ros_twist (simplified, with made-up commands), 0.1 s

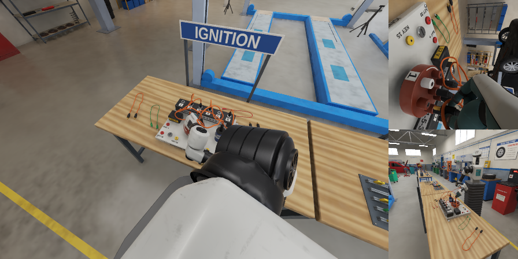R 284 -419 169, 0 -77 -64, 100 -1 0, 4, tips 15 32 124, 16 57 125, 7 45 62, -10 43 56, -22 42 51. Base. Head -52 55. Camera 32 -60 736, 35 -45 -82, -79 -61 0

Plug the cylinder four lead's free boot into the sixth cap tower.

twist: {linear: {x: -0.007, y: -0.002, z: 0.074}, angular: {x: 0.00, y: 0.00, z: 0.00}}
gripper: {position: 0.000}
thumb: {thumb_x: 0.000, thumb_y: 0.000, thumb_z: 0.000}
index: {index_x: 0.000, index_y: 0.000, index_z: 0.000}
middle: {middle_x: 0.000, middle_y: 0.000, middle_z: 0.000}
ring: {ring_x: 0.000, ring_y: 0.000, ring_z: 0.000}
little: {little_x: 0.000, little_y: 0.000, little_z: 0.000}
cmd_vel: {linear: {x: 0.000, y: 0.000}, angular: {z: 0.00}}
head: {pan: 0.00, tilt: 0.00}
